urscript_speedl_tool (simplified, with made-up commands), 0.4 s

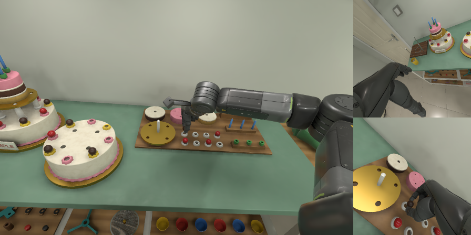R 69 429 519, 0 100 0, -15 0 99, 7, tips 15 31 124, 15 63 126, 7 44 68, -10 40 60, -21 41 54. L -532 120 25, 0 100 0, 57 0 -82, 96, tips 15 12 123, 21 -106 124, 4 -106 125, -13 -107 122, -28 -104 102. Base. Head -35 30. Camera 475, 5 59 80, 100 -8 0

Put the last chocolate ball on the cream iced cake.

right: speedl(in_tool([0.163, -0.016, -0.132, 0.00, 0.01, -0.19]), a=5)
right: rq_move(255)
right: set_thumb([0.000, 0.000, 0.000])
right: set_index([0.000, 0.000, 0.000])
right: set_middle([0.000, 0.000, -0.005])
right: set_ring([0.000, 0.001, -0.003])
right: set_little([-0.002, 0.001, -0.006])
left: speedl(in_tool([0.001, 0.001, -0.001, 0.00, 0.00, 0.00]), a=5)
left: rq_move(0)
left: set_thumb([0.000, 0.000, 0.000])
left: set_index([0.000, 0.000, 0.000])
left: set_middle([0.000, 0.000, 0.000])
left: set_ring([0.000, 0.000, 0.000])
left: set_little([0.000, 0.000, 0.000])
set_base([0.000, 0.000, 0.000])
set_head([0.00, 0.00])
